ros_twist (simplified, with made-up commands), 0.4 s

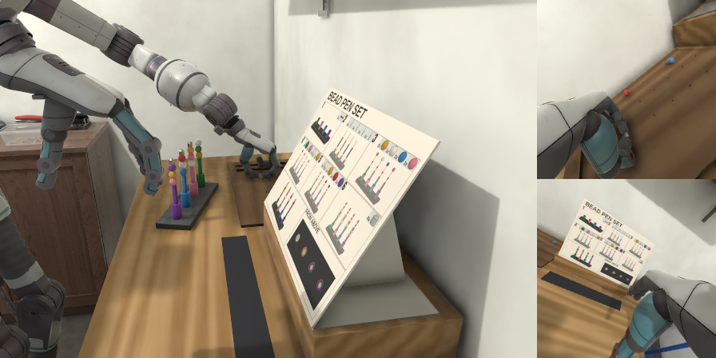R 488 -348 289, 0 0 -100, 100 0 0, 119, tips 21 -14 152, 30 130 154, 6 130 155. L 682 374 6, 5 0 -100, -100 -2 -5, 0, tips 24 -42 132, 28 -71 135, 9 -54 88. Base. Camera 720 -845 482, -1 93 -37, 100 1 -1

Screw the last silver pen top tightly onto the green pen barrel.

right_twist: {linear: {x: 0.000, y: 0.000, z: 0.000}, angular: {x: 0.00, y: 0.00, z: 0.00}}
right_gripper: {position: 0.119}
right_thumb: {thumb_x: 0.000, thumb_y: 0.000, thumb_z: 0.000}
right_index: {index_x: 0.000, index_y: 0.000, index_z: 0.000}
right_middle: {middle_x: 0.000, middle_y: 0.000, middle_z: 0.000}
left_twist: {linear: {x: 0.001, y: 0.000, z: 0.014}, angular: {x: 0.00, y: 0.00, z: 0.00}}
left_gripper: {position: 0.000}
left_thumb: {thumb_x: -0.001, thumb_y: -0.003, thumb_z: -0.001}
left_index: {index_x: -0.001, index_y: 0.003, index_z: 0.001}
left_middle: {middle_x: 0.000, middle_y: 0.000, middle_z: -0.008}
cmd_vel: {linear: {x: 0.000, y: 0.000}, angular: {z: 0.000}}
